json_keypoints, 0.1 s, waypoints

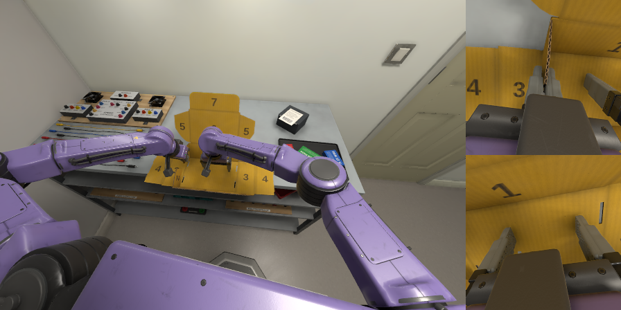R 487 167 866, 13 2 -99, 12 -99 0, 94. L 480 311 901, 37 -1 -93, 2 -100 2, 7. Base. Head 13 53. Camera 117 15 1475, 59 13 -80, 22 -98 0
{"right": {"points": [471.9, 165.1, 985.3, 480.6, 223.5, 866.4, 494.4, 110.7, 866.3]}, "left": {"points": [435.8, 312.9, 1012.8, 480.6, 297.7, 901.7, 480.0, 324.6, 901.0]}, "base": [0.0, 0.0, 0.000], "head": [0.219, 0.925]}

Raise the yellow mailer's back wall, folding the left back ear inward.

{"right": {"points": [472.9, 165.7, 974.1, 481.2, 223.6, 854.9, 494.5, 110.6, 855.3]}, "left": {"points": [422.9, 301.1, 976.8, 467.9, 292.4, 865.1, 465.2, 318.7, 865.1]}, "base": [-0.1, 0.0, 0.001], "head": [0.217, 0.923]}
